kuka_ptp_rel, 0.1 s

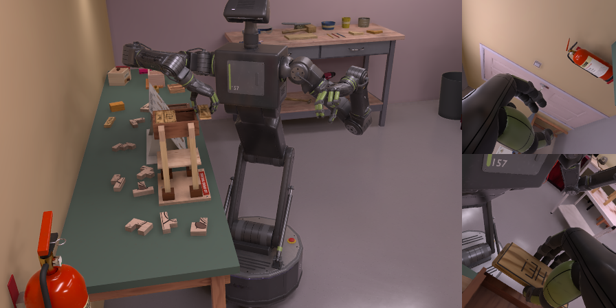R joints 109 42 -97 106 141 -78 -61, 335 -91 337, -9 -5 -99, -56 83 1, 40, tips 16 18 125, 21 73 126, 4 73 125, -13 71 121, -27 70 109. L joints -1 49 47 128 82 -71 -29, 412 389 388, 68 0 -73, -61 55 -57, 33, tips 15 -23 124, 24 -71 125, 6 -71 125, -10 -40 66, -21 -39 59. Torso joints 455. Base. Camera 1829 588 952, -84 -32 -44, -34 94 -3

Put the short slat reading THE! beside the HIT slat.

R: PTP_REL {A1 0.02, A2 -0.43, A3 -0.16, A4 -0.49, A5 -0.17, A6 -0.70, A7 -0.04}
R: GRIP(24.8)
L: GRIP(33.3)
